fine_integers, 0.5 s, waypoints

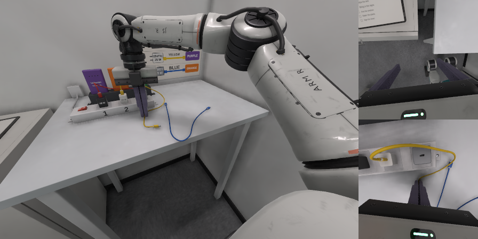R 553 -143 13, 0 -1 -100, -36 -93 1, 2. L 401 281 94, 0 0 -100, 0 -100 0, 128. Base. Head -32 34. Camera 145 -47 251, 70 -44 -56, -53 -85 0
55329,-14290,1298,30826,-5737,57,231,40051,28071,9367,31415,1,17,12800,0,0,0,-5590,5936

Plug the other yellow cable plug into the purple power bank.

55286,-13864,1326,30803,-6169,32,40,40030,28047,9388,31412,0,18,12800,-5,-1,0,-5596,5933
